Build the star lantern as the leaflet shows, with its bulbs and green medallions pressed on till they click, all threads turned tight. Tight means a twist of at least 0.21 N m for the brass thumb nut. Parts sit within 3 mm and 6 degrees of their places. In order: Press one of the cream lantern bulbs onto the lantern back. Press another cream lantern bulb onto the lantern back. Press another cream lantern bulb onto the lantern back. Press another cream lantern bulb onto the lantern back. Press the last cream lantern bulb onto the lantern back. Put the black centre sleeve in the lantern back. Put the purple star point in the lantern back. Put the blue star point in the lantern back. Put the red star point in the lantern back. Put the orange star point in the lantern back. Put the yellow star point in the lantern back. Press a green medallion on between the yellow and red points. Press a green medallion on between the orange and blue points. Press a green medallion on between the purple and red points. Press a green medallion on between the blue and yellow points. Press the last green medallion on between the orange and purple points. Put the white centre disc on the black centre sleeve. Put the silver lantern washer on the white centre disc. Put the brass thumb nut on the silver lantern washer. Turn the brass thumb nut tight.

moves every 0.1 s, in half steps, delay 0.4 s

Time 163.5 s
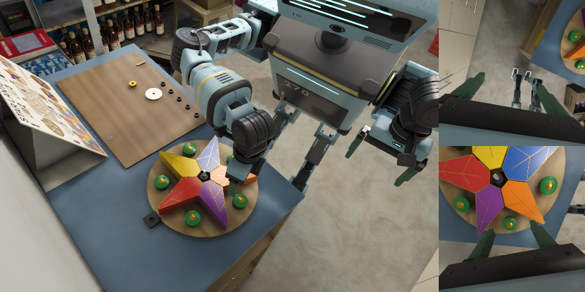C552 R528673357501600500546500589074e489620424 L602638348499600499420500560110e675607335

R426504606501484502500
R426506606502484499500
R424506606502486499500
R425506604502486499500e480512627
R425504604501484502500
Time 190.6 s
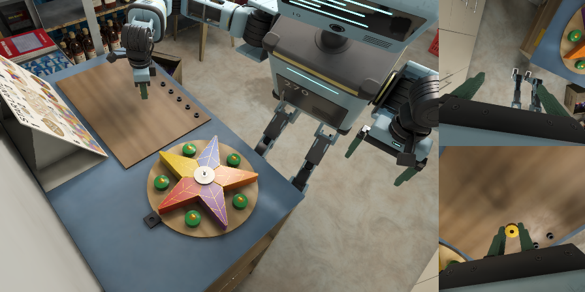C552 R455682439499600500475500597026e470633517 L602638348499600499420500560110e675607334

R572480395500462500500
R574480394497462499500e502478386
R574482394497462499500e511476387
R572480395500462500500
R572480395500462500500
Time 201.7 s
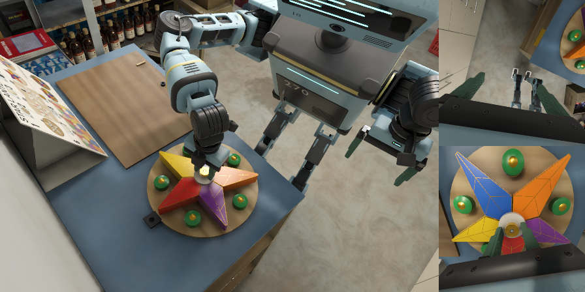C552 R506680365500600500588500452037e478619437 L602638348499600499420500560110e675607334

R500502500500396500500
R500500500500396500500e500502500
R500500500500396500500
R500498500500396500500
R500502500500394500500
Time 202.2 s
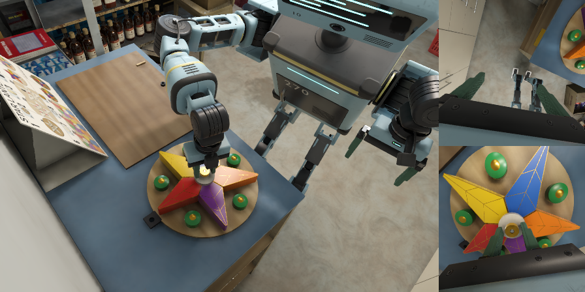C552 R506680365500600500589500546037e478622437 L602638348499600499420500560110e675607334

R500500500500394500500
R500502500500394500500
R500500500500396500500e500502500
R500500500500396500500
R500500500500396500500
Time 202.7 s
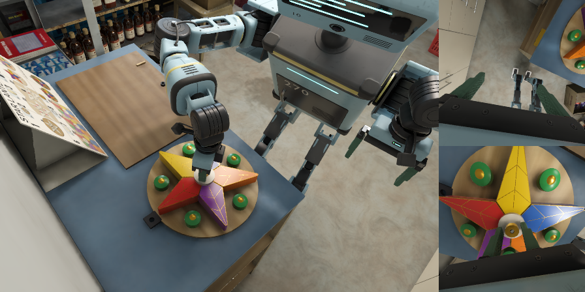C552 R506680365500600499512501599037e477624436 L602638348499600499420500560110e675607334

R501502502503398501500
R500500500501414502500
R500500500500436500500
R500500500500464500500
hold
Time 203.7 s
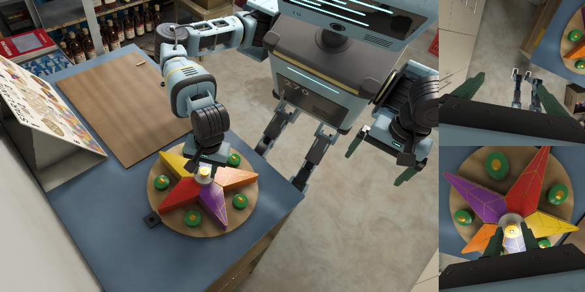C552 R506680365499600500403499522037e477627436 L602638348499600499420500560110e675607334

hold
R500500500500514500500
R500500500500538500500
R500502500500564500500e499494503
R500502500500588500500
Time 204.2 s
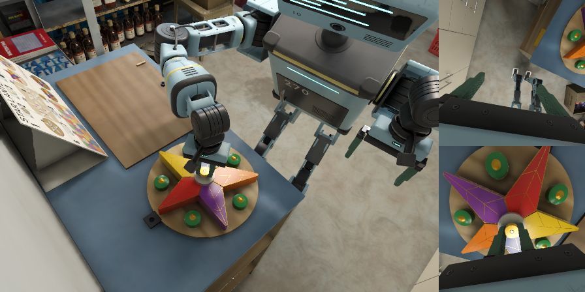C552 R506680365499600500403499522025e477627436 L602638348499600499420500560110e675607334

R500502500500604500500
R500502500500608500500e501488502
R500502500500608500500
R500502500500608500500
R500502500500610500500
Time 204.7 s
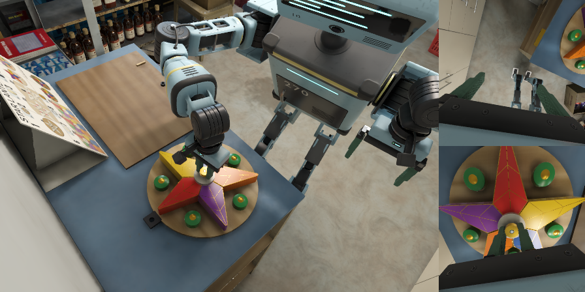C552 R506680365499600500428499569025e477626436 L602638348499600499420500560110e675607334

R500502500498610501500
R500502500498608501500
R500502500500608500500e503488501
R500502500500608500500
R500502500501608502500
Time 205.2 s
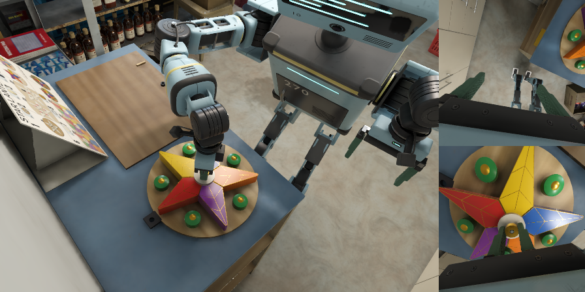C552 R506680365500600500520500598025e478624436 L602638348499600499420500560110e675607334

R500502500500610500500
R500502500500608500500
R499502498501608502500e504484500
R499502498500608500500
R499502498500610500500
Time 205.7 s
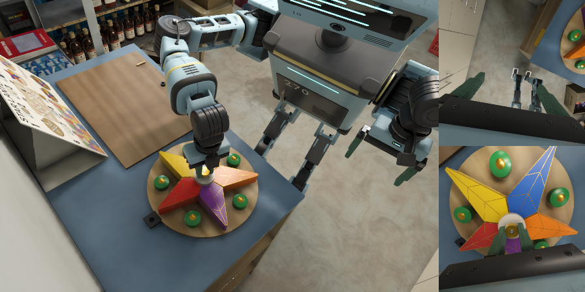C552 R506680365500600500593500536025e478622436 L602638348499600499420500560110e675607334

R499502498501610502500
R499502498501610502500
R499502498500608500500
R499502498500608500500e506480499
R499500498500608500500
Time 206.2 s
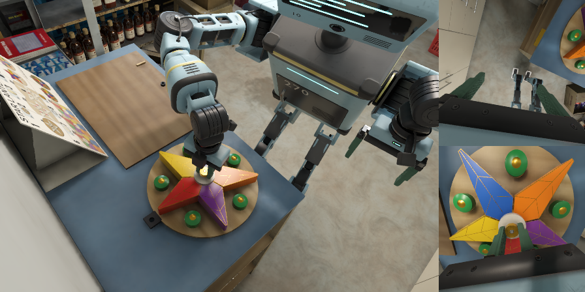C552 R507680365500600500580500440025e478619437 L602638348499600499420500560110e675607334

R499500498500608500500
R499500498500610500500
R499500498500598500500
R499500498500578500500
R499500498500552500500
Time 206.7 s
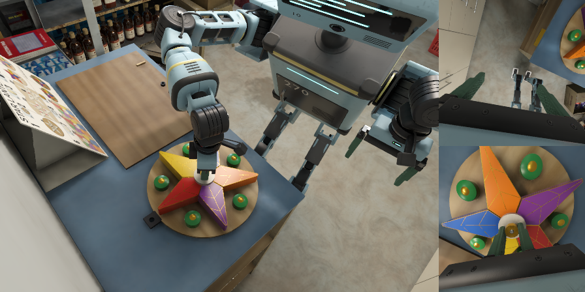C552 R507680365500600500492500400025e479615437 L602638348499600499420500560110e675607334

R499500498500524500500
hold
hold
R499500498500474500512
R499500498500448500500
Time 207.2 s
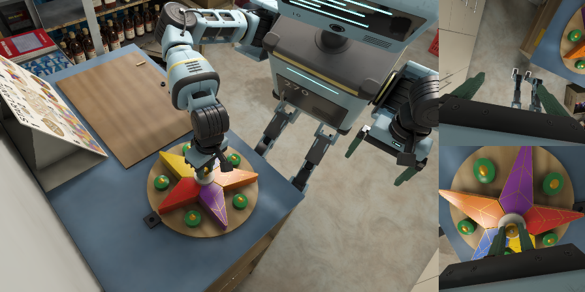C552 R507681365500600500430500429025e480613436 L602638348499600499420500560110e675607334

R500498500500422500500
R500498500500404500500
R500498500500396500500e497510499
R500500500500396500500
R500500500500396500500
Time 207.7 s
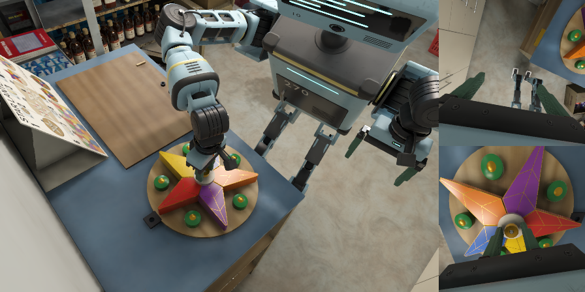C552 R506681365500600500448500414037e480614436 L602638348499600499420500560110e675607334

R500502500500396500500
R500500500500394500500e498506501
R500500500500394500500
R500500500500396500500
R500502500500396500500
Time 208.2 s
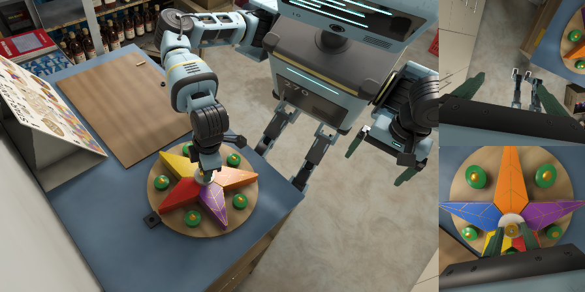C552 R506680365500600500540500408037e479617436 L602638348499600499420500560110e675607334

R500500500500394500500
R500500500500394500500
R500500500500396500500e498506501
R500500500500396500500
R500500500500394500500
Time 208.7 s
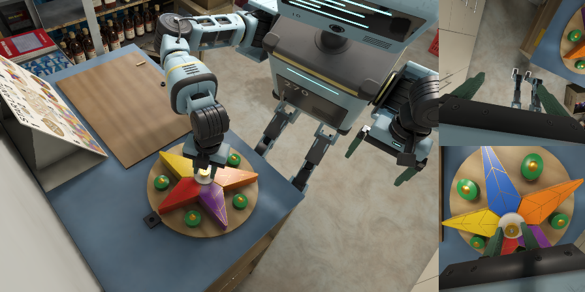C552 R506680365500600500598500482037e478620436 L602638348499600499420500560110e675607334

R501502502500394500500
R500500500500396500500e497506499
R500500500500396500500
R500500500500396500500
R498500501502394499500e498502501
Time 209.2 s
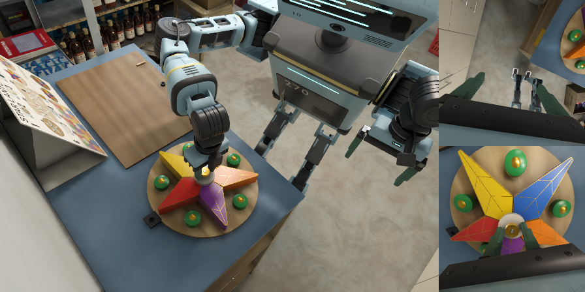C552 R506680365499600500570500572037e478623436 L602638348499600499420500560110e675607334

R500500500502394499500
R500500500500394500500
R500500500500396500500
R500500500500396500500
R500500500500396500500e500500500
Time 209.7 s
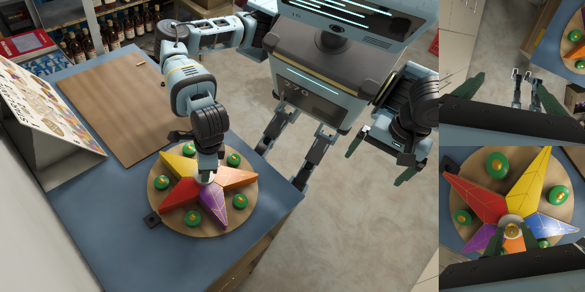C552 R506680365500600500480500598037e477625436 L602639348499600499420500560110e675607334

R500502500500398500500
R500500500500414500500
R501502502502436499500
R500500500500464500500
R500500500500488500500
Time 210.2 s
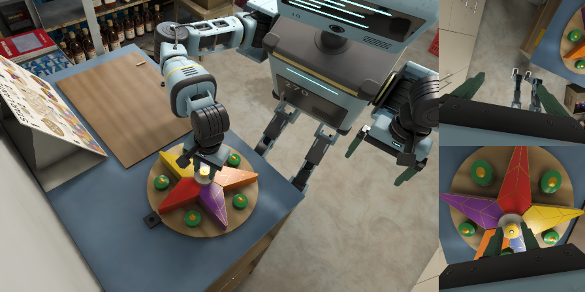C552 R506680365499600500408500539037e477626436 L602638348499600499420500560110e675607334

hold
hold
R500500500500500500463
hold
hold
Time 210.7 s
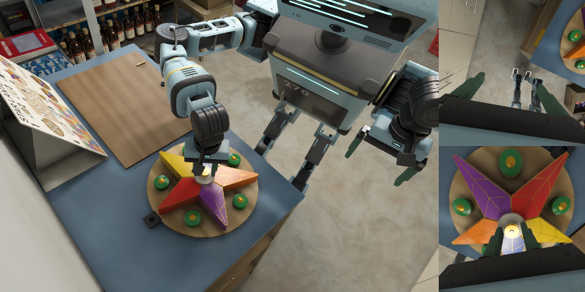C552 R506680365500600500400500500037e477627436 L602638348499600499420500560110e675607334

hold
R500500500500504500500
R500500500500524500500
R500502500500548500500
R500502500500576500500
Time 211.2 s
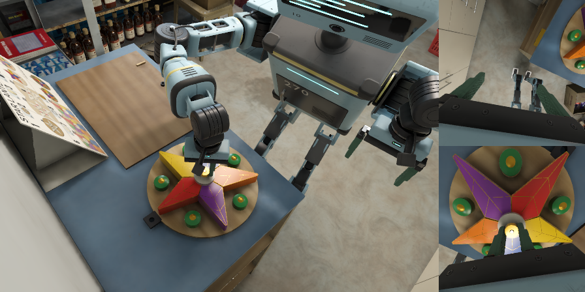C552 R506680365500600500400500500025e477627436 L602638348499600499420500560110e675607334

R500502500500596500500e502490499
R500502500500604500500
R500502500500604500500
R500502500500604500500
R500502500500606500500
